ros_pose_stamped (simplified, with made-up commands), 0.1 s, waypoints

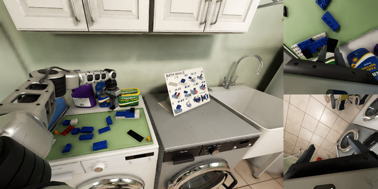R 278 -292 1087, 0 0 -100, 0 100 0, 110. L 470 540 942, 0 0 -100, -5 100 0, 24. Base. Head 36 29. Camera 113 53 1332, 71 52 -48, 59 -81 0
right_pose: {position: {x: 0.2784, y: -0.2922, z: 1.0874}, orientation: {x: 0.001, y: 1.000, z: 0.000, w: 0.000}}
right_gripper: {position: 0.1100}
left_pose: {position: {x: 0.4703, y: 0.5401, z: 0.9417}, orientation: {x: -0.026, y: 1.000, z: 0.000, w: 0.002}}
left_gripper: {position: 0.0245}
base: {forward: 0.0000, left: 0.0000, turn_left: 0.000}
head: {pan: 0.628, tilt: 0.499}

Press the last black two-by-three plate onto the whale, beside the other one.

right_pose: {position: {x: 0.2785, y: -0.2918, z: 1.0873}, orientation: {x: 0.001, y: 1.000, z: 0.000, w: 0.000}}
left_pose: {position: {x: 0.4784, y: 0.5234, z: 0.9483}, orientation: {x: -0.070, y: 0.998, z: -0.003, w: -0.002}}
left_gripper: {position: 0.0005}
head: {pan: 0.613, tilt: 0.503}
